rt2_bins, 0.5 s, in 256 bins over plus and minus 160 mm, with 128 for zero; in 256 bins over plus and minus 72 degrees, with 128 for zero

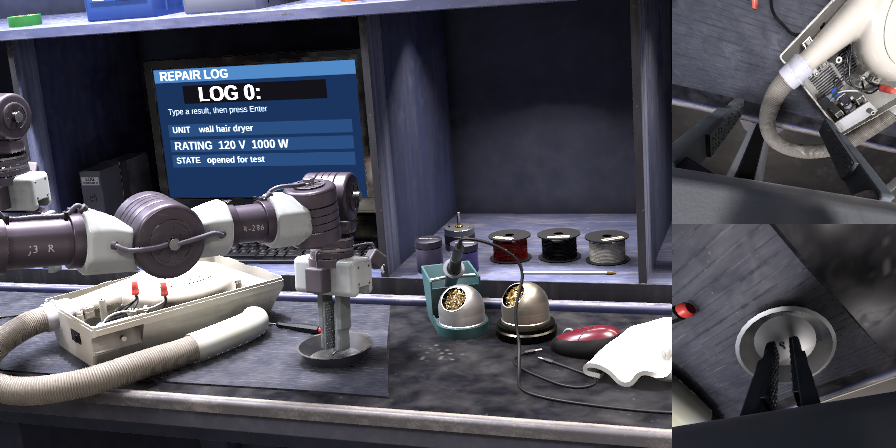R 573 -557 931, -15 0 -99, -27 -96 4, 15. L 508 -79 1078, 0 0 -100, 0 -100 0, 104. Camera -829 -1184 1507, 89 38 -24, 37 -92 -10

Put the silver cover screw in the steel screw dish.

0 129 128 153 128 128 128 201 128 128 128 128 128 128 0
